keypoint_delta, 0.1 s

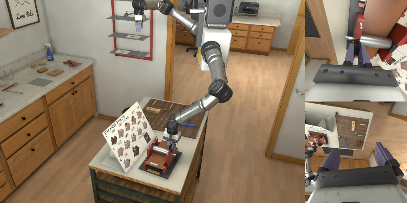R -95 496 1935, 0 100 0, 5 0 100, 94. L 126 1035 1240, -1 100 0, -90 -1 43, 15. Base. Camera 1195, 0 50 86, 100 -1 0

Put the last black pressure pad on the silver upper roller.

R500500500 L501504501513500494486500507 B500500500
